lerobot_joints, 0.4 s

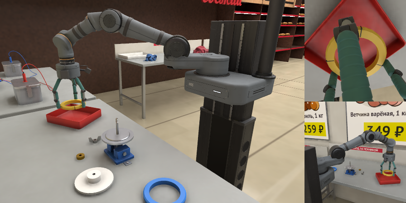R joints 35 9 62 58 -20 72 -93, 537 -432 76, 0 1 -100, 47 -88 -1, 116. Torso joints 821. Base. Camera 832 564 444, -58 -74 -34, -79 62 1
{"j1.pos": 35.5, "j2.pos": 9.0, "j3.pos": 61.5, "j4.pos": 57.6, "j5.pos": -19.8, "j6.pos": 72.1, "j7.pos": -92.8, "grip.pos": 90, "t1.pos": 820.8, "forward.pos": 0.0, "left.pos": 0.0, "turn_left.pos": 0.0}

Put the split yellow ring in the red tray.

{"j1.pos": 35.0, "j2.pos": 9.3, "j3.pos": 62.1, "j4.pos": 58.5, "j5.pos": -19.1, "j6.pos": 69.9, "j7.pos": -92.2, "grip.pos": 88, "t1.pos": 820.7, "forward.pos": 0.0, "left.pos": 0.0, "turn_left.pos": 0.0}
